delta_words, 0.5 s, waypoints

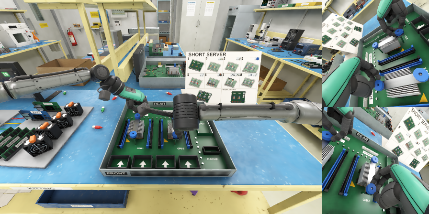R 62 354 294, 0 100 1, 26 -1 97, 5, tips 4 37 121, 24 63 125, 6 51 121, -10 43 56, -22 42 51. L -98 348 399, 2 100 2, -96 2 -27, 0, tips 7 -54 115, 24 -57 124, 6 -61 125, -10 -42 59, -21 -40 54. Base. Camera 434, 0 61 79, 100 0 0

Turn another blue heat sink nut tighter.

R left 7 up 1 away 1 tipaway 0 open 27t508487503i499513500m501521504r500497504l500499503 L left 7 down 6 near 1 tipnear 1 tipleft 1 open 49t514550509i500486502m501492501r500501506l500501505 B500500500
